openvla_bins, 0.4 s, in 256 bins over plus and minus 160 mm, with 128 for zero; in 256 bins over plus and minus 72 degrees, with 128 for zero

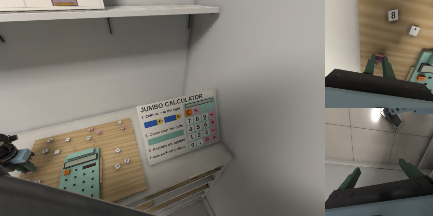R 332 845 542, 0 75 66, -64 -51 58, 110. L -598 277 585, 0 75 66, 97 -15 18, 21. Base. Head 12 41. Camera 1438, 0 -76 -66

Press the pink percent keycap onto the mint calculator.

128 128 128 128 128 128 255 157 121 123 128 170 165 0 128 128 128 128 128
